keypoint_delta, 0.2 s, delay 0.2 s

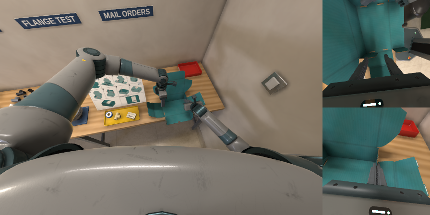R 213 795 474, -14 68 72, 98 0 19, 2. L 5 731 425, 2 100 -7, 20 -7 -98, 62. Base. Head 1 63. Camera 832, 0 89 46, 100 0 0

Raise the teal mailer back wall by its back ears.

R500503500504503499495503497 L500515501497499500500499501 B500500500
